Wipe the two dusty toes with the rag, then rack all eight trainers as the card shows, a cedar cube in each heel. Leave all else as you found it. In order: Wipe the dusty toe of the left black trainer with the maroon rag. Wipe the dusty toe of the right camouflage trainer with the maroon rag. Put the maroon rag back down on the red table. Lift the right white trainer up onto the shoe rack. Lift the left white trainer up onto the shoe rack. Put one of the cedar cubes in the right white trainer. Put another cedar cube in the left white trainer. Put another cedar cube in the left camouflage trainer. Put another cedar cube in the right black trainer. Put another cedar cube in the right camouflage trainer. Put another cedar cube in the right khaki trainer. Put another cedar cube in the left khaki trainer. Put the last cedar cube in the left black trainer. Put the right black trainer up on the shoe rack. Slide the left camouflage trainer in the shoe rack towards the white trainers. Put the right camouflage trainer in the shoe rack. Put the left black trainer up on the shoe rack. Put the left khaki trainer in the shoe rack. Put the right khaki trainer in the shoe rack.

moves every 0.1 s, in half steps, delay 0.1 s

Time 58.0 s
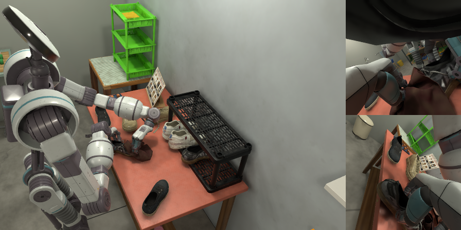C537 R429834606531595497510500599044t524525653i530590655m506589654e428799471 L462831590483592466540538583000t520460653i533439655m507439654e380769643

hold
hold
hold
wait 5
L500480503
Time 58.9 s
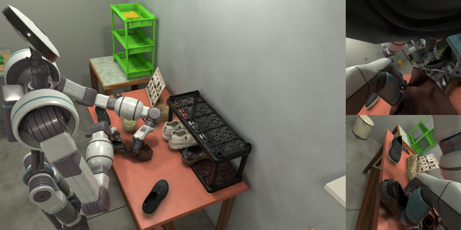C537 R429834606531595497510500599044t523525653i530590655m506589654e428799471 L462831590484593466540538583000t520460653i533439655m507439654e380769643

L500454503
L503424502500498500500
L508408499501492498500
L530412497501480498500
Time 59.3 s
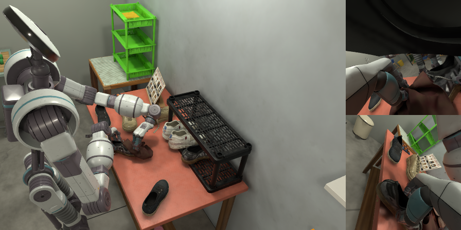C537 R429834607531595497510500599044t524525653i530590655m506589654e428799471 L463823591484593466540538584000t520460653i533439654m507440654e379767645

L555428493504470498500
L570452489504464498500e516488505
L574468487504466498500
L563486489503472500500
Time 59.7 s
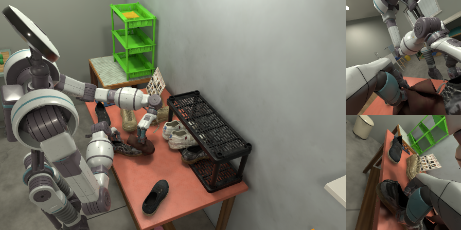C537 R429835606531595497510500599044t523525653i530590655m506589654e428799471 L470808590490594467527535590000t520460653i533439654m507440654e380764648

L549494491501480498500
L528498496
hold
L500502500
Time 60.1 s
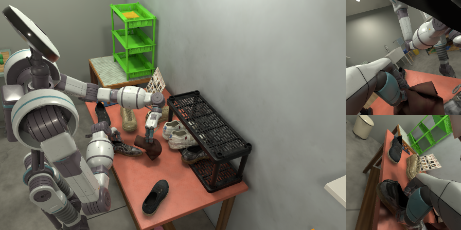C537 R429834606531595497510500599044t523525653i530590655m506589654e428799471 L483805587496595468511533594000t519460653i533440654m507439654e383764646

hold
hold
hold
hold
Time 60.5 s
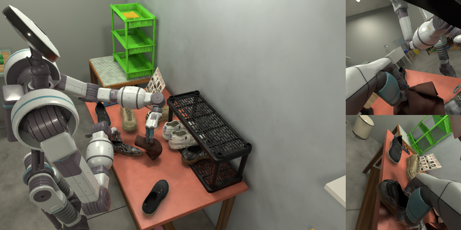C537 R429834606531595497510500599044t523525653i530590655m506589654e428799471 L483805587497594467511533594000t519460653i533440654m507439654e383764646

hold
hold
hold
hold
